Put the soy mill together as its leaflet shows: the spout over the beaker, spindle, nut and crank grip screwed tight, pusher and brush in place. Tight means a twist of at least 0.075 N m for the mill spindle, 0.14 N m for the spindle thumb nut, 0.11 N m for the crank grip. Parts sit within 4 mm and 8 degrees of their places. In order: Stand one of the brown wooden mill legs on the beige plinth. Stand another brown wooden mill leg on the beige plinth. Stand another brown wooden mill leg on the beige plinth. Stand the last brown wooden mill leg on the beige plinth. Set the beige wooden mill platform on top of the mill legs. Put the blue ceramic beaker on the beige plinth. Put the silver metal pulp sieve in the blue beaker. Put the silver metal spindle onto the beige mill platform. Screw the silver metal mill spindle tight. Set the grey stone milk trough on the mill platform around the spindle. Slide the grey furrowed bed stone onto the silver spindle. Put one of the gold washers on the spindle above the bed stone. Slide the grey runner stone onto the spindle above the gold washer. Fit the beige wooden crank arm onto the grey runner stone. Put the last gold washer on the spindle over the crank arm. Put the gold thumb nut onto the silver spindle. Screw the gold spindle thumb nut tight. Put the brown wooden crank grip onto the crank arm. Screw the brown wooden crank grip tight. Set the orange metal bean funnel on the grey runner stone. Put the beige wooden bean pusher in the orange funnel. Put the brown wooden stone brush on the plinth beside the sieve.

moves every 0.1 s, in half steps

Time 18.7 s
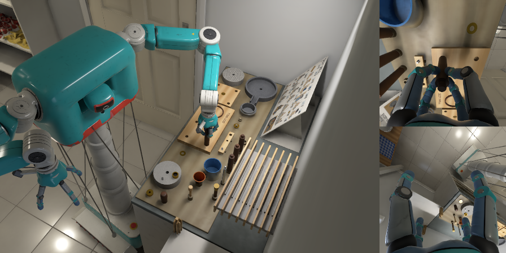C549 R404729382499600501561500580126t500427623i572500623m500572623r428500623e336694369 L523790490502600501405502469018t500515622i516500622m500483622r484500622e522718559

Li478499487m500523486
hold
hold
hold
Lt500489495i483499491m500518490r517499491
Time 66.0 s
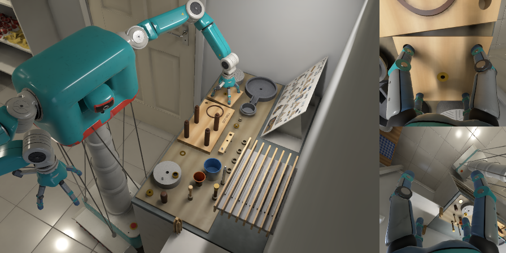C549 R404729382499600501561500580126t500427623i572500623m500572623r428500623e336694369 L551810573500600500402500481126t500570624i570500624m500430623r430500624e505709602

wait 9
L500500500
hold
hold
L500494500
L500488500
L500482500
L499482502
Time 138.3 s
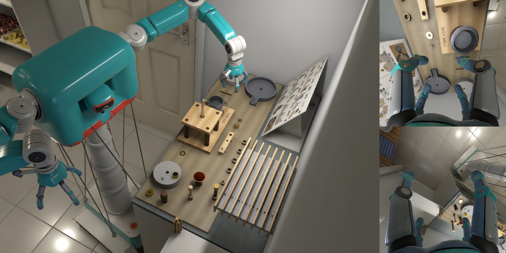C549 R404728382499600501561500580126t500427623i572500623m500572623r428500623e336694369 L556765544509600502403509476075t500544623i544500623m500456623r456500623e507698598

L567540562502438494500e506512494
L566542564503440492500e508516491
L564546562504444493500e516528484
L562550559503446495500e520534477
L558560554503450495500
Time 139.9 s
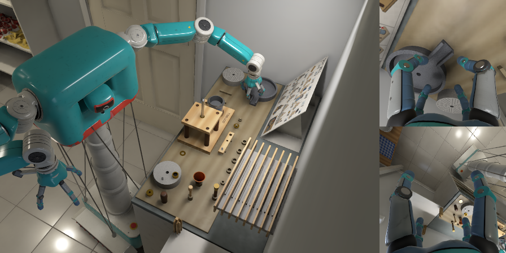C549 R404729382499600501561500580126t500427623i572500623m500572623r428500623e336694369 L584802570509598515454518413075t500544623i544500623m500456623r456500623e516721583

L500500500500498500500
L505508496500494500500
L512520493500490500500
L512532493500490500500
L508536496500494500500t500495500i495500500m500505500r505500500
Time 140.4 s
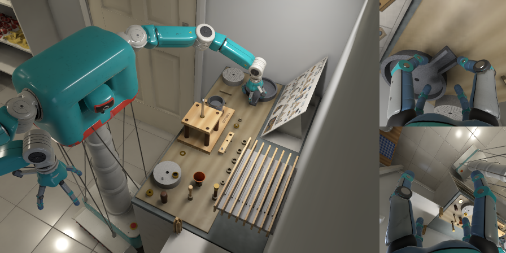C549 R404729382499600501561500580126t500427623i572500623m500572623r428500623e336694369 L586808568507598516460517410075t500544623i544500623m500456623r456500623e517726577

L503532499
L499522502t500495500i495500500m500505500r505500500
L498510503t500501500i495500500m500505500r505500500
Lt500501500i495500500m500505500r505500500
Li495500500m500505500r505500500
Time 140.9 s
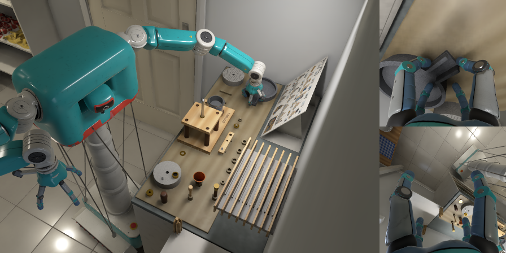C549 R404729382499600501561500580126t500427623i572500623m500572623r428500623e336694369 L586812568507598516460517410066t500542623i537500623m500463623r463500623e517730574

Li499500500m500505500r505500500
Li501500500m500505500r505500500
Lm500505500r505500500
Lm500505500r505500500
Lm500505500r505500500
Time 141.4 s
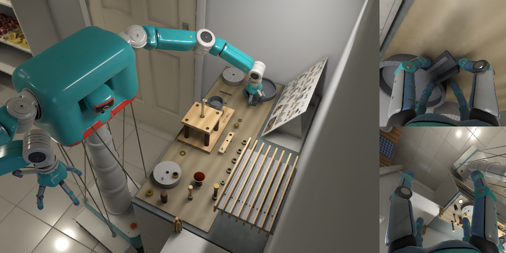C549 R404729382499600501561500580126t500427623i572500623m500572623r428500623e336694369 L586812568507598516460517410059t500542623i538500623m500470623r470500623e517730574

Lm500505500r505500500
Lm500505500r505500500
Lm500505500r505500500
Lm500505500r505500500
Lm500505500r505500500
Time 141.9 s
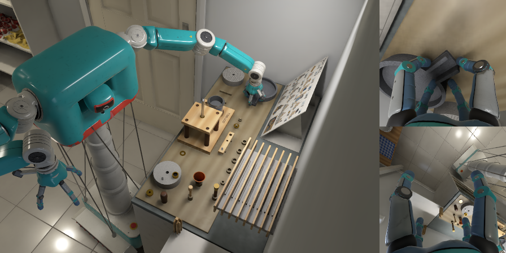C549 R404729382499600501561500580126t500427623i572500623m500572623r428500623e336694369 L586812568507598516460517410053t500542623i538500623m500476623r477500623e517730574

Lm500502500r505500500
Lm500500499r505500500
Lr505500500
Lr505500500
Lr505500500
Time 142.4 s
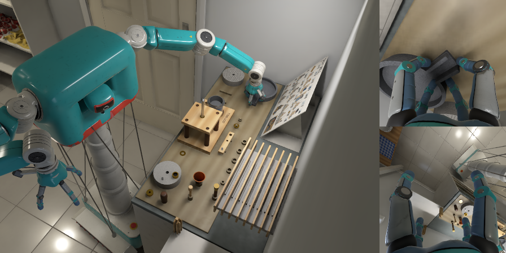C549 R404729382499600501561500580126t500427623i572500623m500572623r428500623e336694369 L586812568507598516460517410053t500543623i538500623m500476623r484500623e517730574

Lm500499500r505500500
Lr505500500
Lr505500500
Lr505500500
Lr506500500
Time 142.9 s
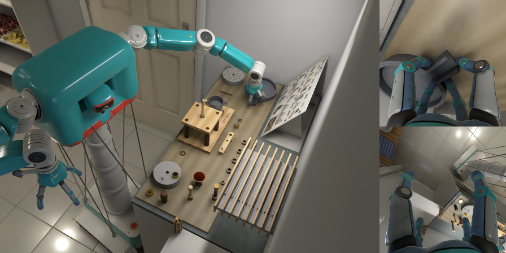C549 R404729382499600501561500580126t500427623i572500623m500572623r428500623e336694369 L586812568507598516460517410054t500543623i538500623m500475623r490500624e517730574

Lr506500500
Lt500491499i487500498m500512496r512500493
Lt500475493i467500487m500530483r529500476
L500496500503500499500t500464484i453500472m500541468r539500456
L498490499507498497500t500462483i452500470m500541466r540500454
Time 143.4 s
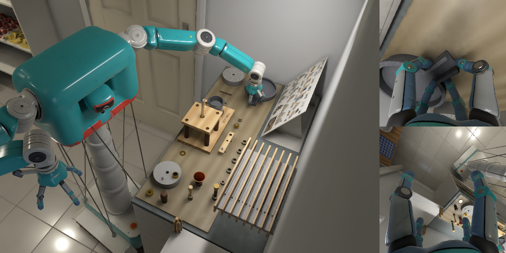C549 R404729382499600501561500580126t500427623i572500623m500572623r428500623e336694369 L586812568507598517460519410048t500539622i535500622m500478622r493500623e517730574

L498482499509498494500t500464483r539500455
L498474499510500492500t500464484m500541466
L500470500513500492500
L500470500516500491500m500542465
L500474500516500491500
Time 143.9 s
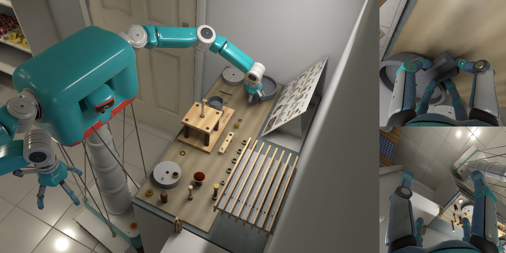C549 R404728382499600501561500580126t500427623i572500623m500572623r428500623e336694369 L586808568512596525461528412048t500539622i535500622m500478623r493500623e517726576

L498474499511500491500
L498480499509500494500
hold
hold
L500476500506492494500
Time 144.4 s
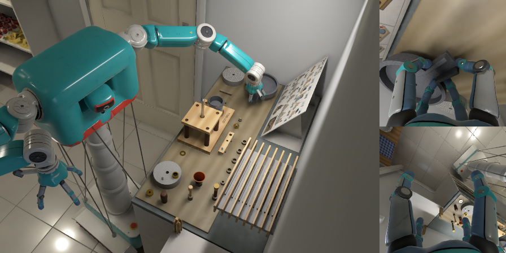C549 R404728382499600501561500580126t500427623i572500623m500572623r428500623e336694369 L586806568513595528462531413048t500539622i535500622m500478623r493500623e518725577

L498460499506486494500m500542463
L499442502506478494500
L498434499505470496500
L498432499505466496500
L498434499505464496500
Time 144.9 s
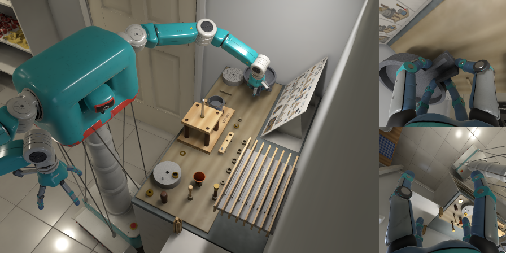C549 R404728382499600501561500580126t500427623i572500623m500572623r428500623e336694369 L586793568506595531486531406048t500539622i535500622m500478623r493500623e518719576

L500438500505462496500
L497440498504462498500
L493444496504464498500
L493446496505464496500
L493448496507464497500
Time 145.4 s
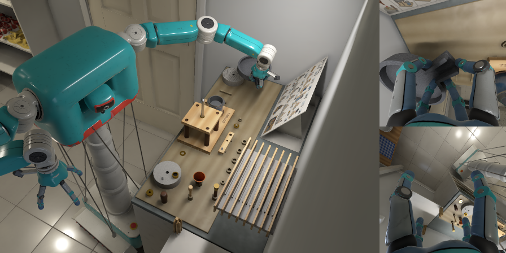C549 R404728382499600501561500580126t500427623i572500623m500572623r428500623e336694369 L585779567496595530520530407048t500539622i535500623m500478623r493500623e520714574

L492448494506464499500
L488452492506464499500
L487452491504462498500
L484454492504462501500t500465485m499542462r539500456
L484456492504464501500
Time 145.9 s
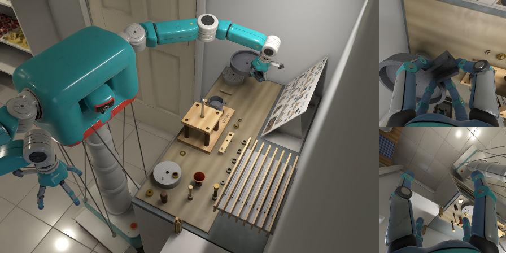C549 R404728382499600501561500580126t500427623i572500623m500572623r428500623e336694369 L582769565486596526552529420048t500539622i535500622m500478623r493500623e520710572

L482458488504464501500
L482458488504464501500
L479460488504464501500
L477462487504464501500
L476464486504464501500
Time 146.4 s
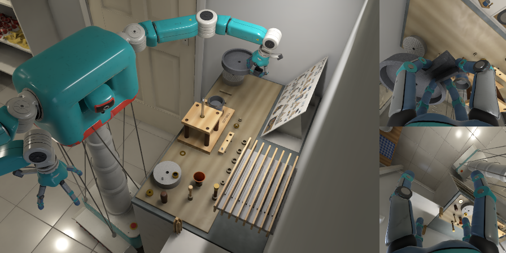C549 R404728382499600501561500580126t500427623i572500623m500572623r428500623e336694369 L578760562480596519577527442048t500539622i535500622m500478623r493500623e520706574

L475464483503464502500m499542462r539500457
L475466483503464502500m499542462
L474468485503464502500t500465486m499542461
L472470484502462504500m499542461
L472472484502462504500m499542461
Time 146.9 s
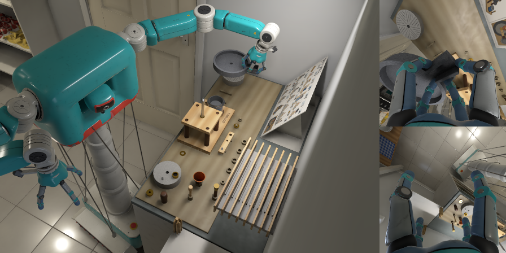C549 R404728382499600501561500580126t500427623i572500623m500572623r428500623e336694369 L572754557476597510593526473048t500539622i535500623m500478623r492500623e518703579

L471472483502464504500m499542461
L469474482502464504500m499542461
L469474482502462504500m498542461
L470476480502462504500m498542461
L470478480499464504500m498542461
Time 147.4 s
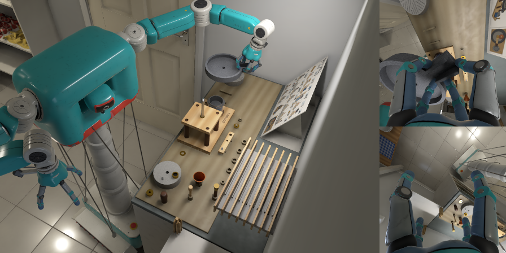C549 R404729382499600501561500580126t500427623i572500623m500572623r428500623e336694369 L565749551476597501597524507048t500539622i535500622m500478623r492500623e515700585

L467478480499464504500m498542461
L466478479499464504500m498542461
L467478478499462504500m498542460
L467478478499462504500m498542460
L467480478499464504500m498542460
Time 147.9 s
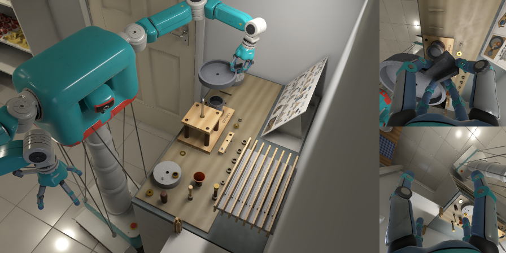C549 R404729382499600501561500580126t500427623i572500623m500572623r428500623e336694369 L556746545479597492589523540048t500539622i535500622m500478623r492500623e510697592

L464480478499464504500m498542460
L462478477498462506500m498542460r539500458
L462478474497462505500m498542460
L462478474498464503500m498542460
L460478473498464503500m498542460
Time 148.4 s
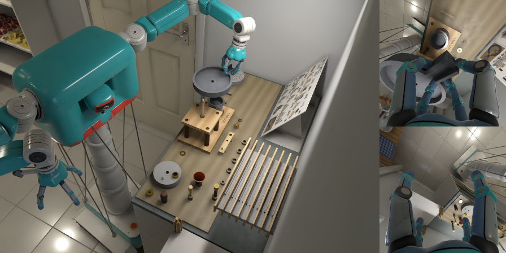C549 R404729382499600501561500580126t500427623i572500623m500572623r428500623e336694369 L547743538484598486570521568048t500539622i535500622m500478623r492500623e506693598

L457478471497464505500m498542460
L454480469497462505500m498542460
L450482466495464504500m498542460
L454488469495470504500m498542460
L460498473495476504500m498542460
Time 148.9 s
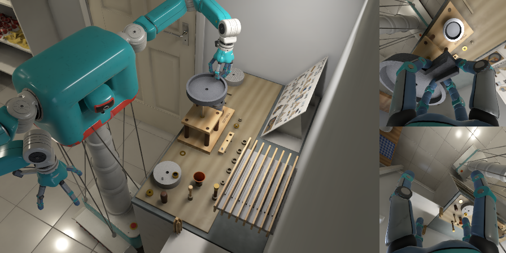C549 R404729382499600501561500580126t500427623i572500623m500572623r428500623e336694369 L535741529491598481545521587048t500539622i535500622m500478623r492500623e503690601

L473508482495484504500m498542459
L485512490495492504500m498542459
L492506497m498542459
Lm498542459
L496490502495500504500m498542459
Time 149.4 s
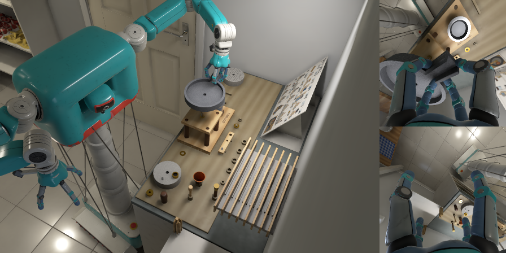C549 R404729382499600501561500580126t500427623i572500623m500572623r428500623e336694369 L532745527492598481540521589048t500539622i535500622m500478623r492500623e503691601

L497490501493500507500m498542459
L497490501490500508500m498542459
L497490501491500506500i454500470m498542459
L497490501492500504500m498542459
L497490501492500504500m498542459
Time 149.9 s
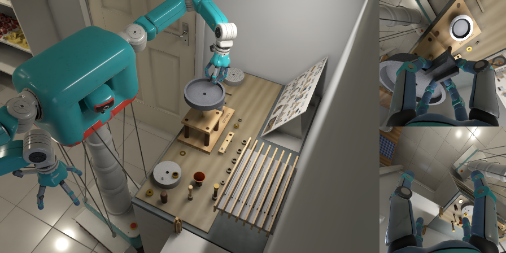C549 R404729382499600501561500580126t500427623i572500623m500572623r428500623e336694369 L532744526489597478540525588048t500539622i535500622m500478623r492500623e502691601

Lt500465487m498542459
Lm498542459
Lm498542459
L497492501494500506500m498542459
L496494502m498542459
L496496502495502504500m498542459
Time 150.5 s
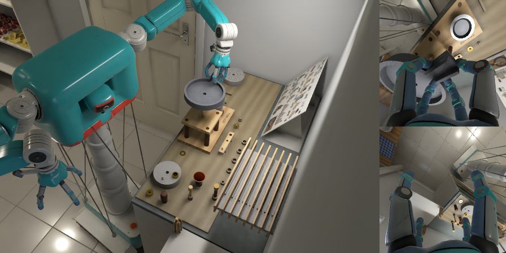C549 R404729382499600501561500580126t500427623i572500623m500572623r428500623e336694369 L532745527488597477539526588048t500539622i535500622m500478623r492500623e502691602

L494498501m498542459
L494500501493504503500m497542459
L494500501m497542459
L496500502m497542458
L497502501m497542458
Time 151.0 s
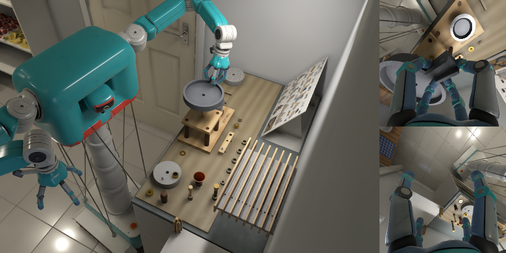C549 R404729382499600501561500580126t500427623i572500623m500572623r428500623e336694369 L531747527488596476541527587048t500539622i535500622m500478623r492500623e502691602

L497504501m497542458
L497502501m497542458
L499502502m497542458
L497502501m497542458
L496502502m497542458
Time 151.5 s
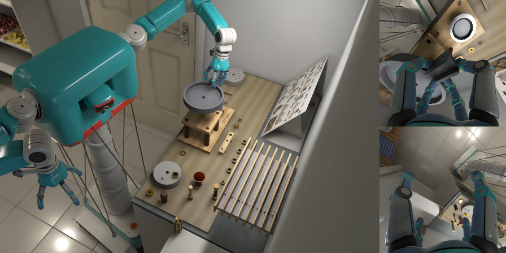C549 R404729382499600501561500580126t500427623i572500623m500572623r428500623e336694369 L531751527488596476541527587048t500539622i535500622m500478623r492500623e502692602

L496502502i455500471m497542458
L497502501m497542458
L497500501m497542458
L497500501m497542458e499494497
L497500501m497542458
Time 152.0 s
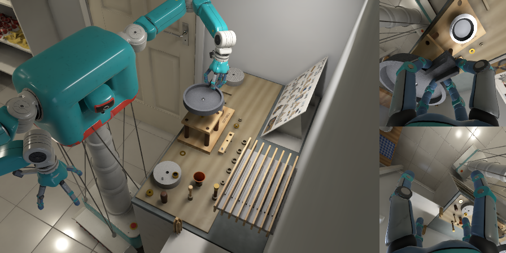C549 R404729382499600501561500580126t500427623i572500623m500572623r428500623e336694369 L531753527488596476541527587048t500539622i535500622m500478623r492500623e502692601

Lm497542458
Lm497542458
Lm497542458
Lm497542457
Lm497542457
Lm497542457
L496490502m497542457
Lm497542457
Lm497542457
Lm497542457
Lm497542457
L497492501m497542457
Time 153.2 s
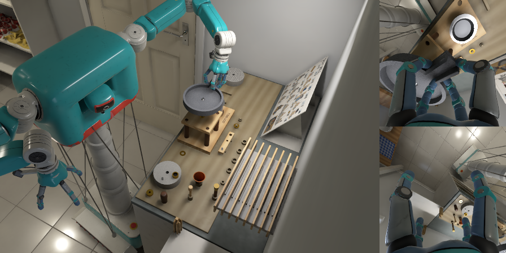C549 R404729382499600501561500580126t500427623i572500623m500572623r428500623e336694369 L531754527488596476541527587048t500539622i535500622m500479622r492500623e502692602

L497502501m497542457
L497512501m497542457
L497524501m497542457
L497532501m497542457
L496536502m497542457
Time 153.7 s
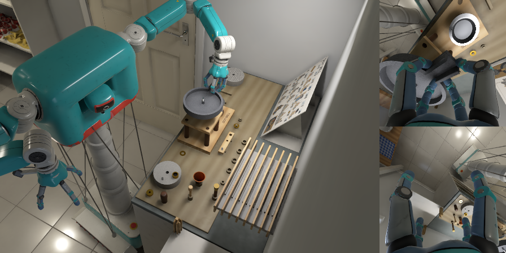C549 R404729382499600501561500580126t500427623i572500623m500572623r428500623e336694369 L531761527488596476541527587048t500540622i535500622m500479622r492500623e503694601

L496536499m497542457
L496538499m497542457
L497538501m497542457
L496534502m497542457
L496530502m497542457
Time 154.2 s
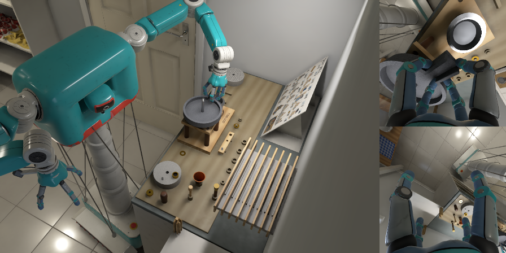C549 R404729382499600501561500580126t500427623i572500623m500572623r428500623e336694369 L531773527488596476541527587048t500540622i535500622m500479622r492500623e505698600

L497520501m497542457
L496510499m497542457
L496500499499500502500m497542456
L497496501503500499500m497542457
L496496499504500498500m497541457
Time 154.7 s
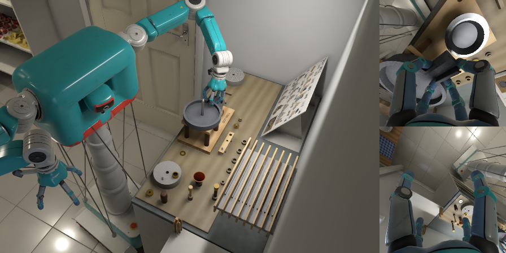C549 R404728382499600501561500580126t500427623i572500623m500572623r428500623e336694369 L531778526489597479541524588048t500540622i535500622m500479622r492500623e507700598

L497498501504500498500m497541457
L497498501502500501500m497541458
Li456500472m497541458
Lm497541459
Lm497541459
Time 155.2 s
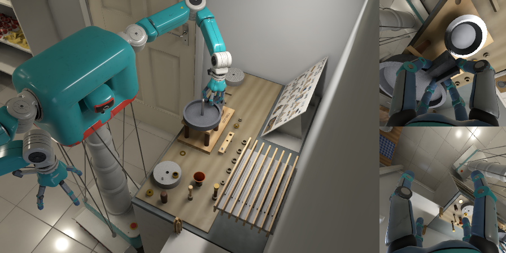C549 R404729382499600501561500580126t500427623i572500623m500572623r428500623e336694369 L531778526491598482542520589047t500540622i535500622m500479621r492500623e507700597

L499492502495500504500m497541459
Lm497541459
Lm497541459
Lm497541459
L499492502495500504500m497541459
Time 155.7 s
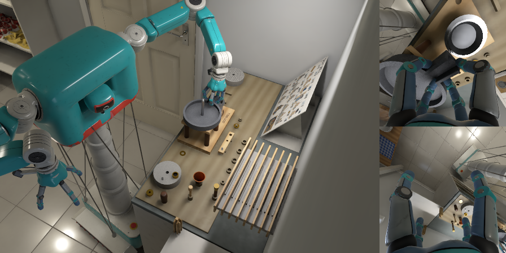C549 R404729382499600501561500580126t500427623i572500623m500572623r428500623e336694369 L531778526490598481542521588047t500540622i535500622m500479622r492500623e507700598

Lm497541458r539500457
Lm497541459
Li456501472m496541459
Lt500466488i457501474m497541461r538500460
L497498501502500497500t500483496i476500491m498524485r523500484
L496500499505500496500t500501500i500500501m500501500r501500500
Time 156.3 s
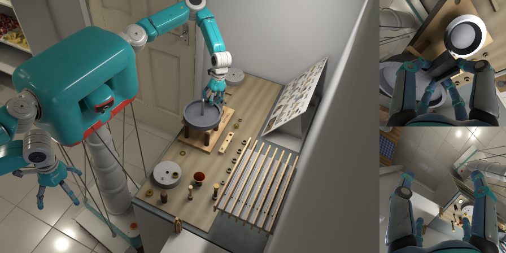C549 R404728382499600501561500580126t500427623i572500623m500572623r428500623e336694369 L531778526492598483542519589048t500540622i535500622m500479622r492500623e507700598

L496502499t500502500i501500500m500499500r499500500
L497502501499500502500t500502500i502500500m500498500r498500500
Lt500503500i503500500m500497500r497500499
Lt500508500i508500500m500485500r487500499
Lt500512501i510500500m500479501r473500498
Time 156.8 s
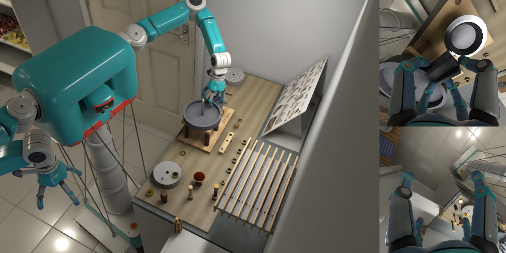C549 R404729382499600501561500580126t500427623i572500623m500572623r428500623e336694369 L531778526491598483542519589064t500548622i541500623m500471622r484500623e508700597

Lt500507501i506500500m500482501r468500499
Lt500500501i501500500r475500500
Lt500495500
Lt500493500
Lt500494500r498500500
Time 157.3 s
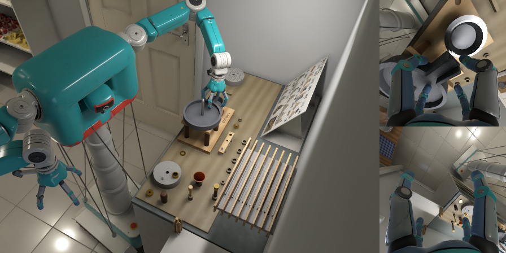C549 R404729382499600501561500580126t500427623i572500623m500572623r428500623e336694369 L531778526491598483542519589078t500548623i545500623m500456623r456500623e508700597

L500484500
L500464500
L499450504t500499500
L502446511t500501500i501500500m500498500r499500500
L512456529503500499500t500509500i509500500m500490500r490500500
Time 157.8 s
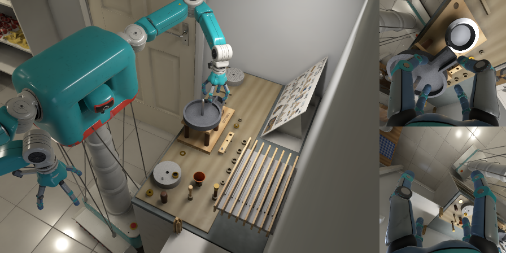C549 R404729382499600501561500580126t500427623i572500623m500572623r428500623e336694369 L532768528492598483542519589077t500545623i545500623m500455623r455500623e506697599

L521476555t500517500i518500500m500482500r482500500
L528500577504502498500t500524500i525500500m500475500r475500500
L533518590504502498500t500519500i521500500m500479500r479500500
L536528597504500498500m500487499
L536534597507500497500t500504500
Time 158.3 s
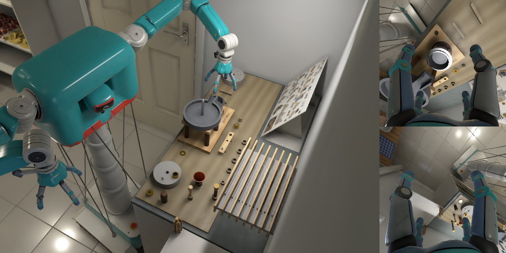C549 R404729382499600501561500580126t500427623i572500623m500572623r428500623e336694369 L540771551493599487543515589126t500572624i572500623m500428623r427500623e498692606

L536536597508502496500
L537536595508502496500t500501500
L536536594508502496500
L536536594507502497500
L536536597507500497500
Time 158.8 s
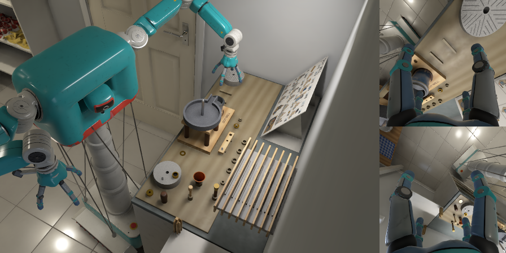C549 R404729382499600501561500580126t500427623i572500623m500572623r428500623e336694369 L551782577496600493545508589126t500573624i573500623m500427623r427500623e496693608

L536536594508500496500
L536538594508502496500
L536538594505502496500
L533542590505500496500
L531548583505500496500
